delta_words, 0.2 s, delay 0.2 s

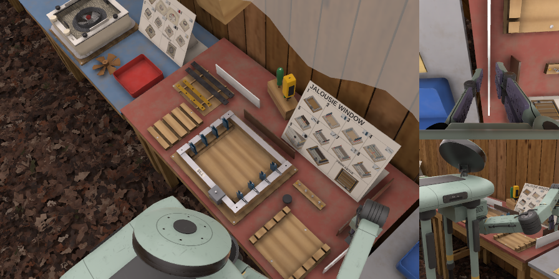R 347 1418 432, 0 100 0, -60 0 80, 24. Base. Camera 1520, -11 85 52, 99 12 0

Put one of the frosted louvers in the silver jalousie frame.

R down 17 B500500500
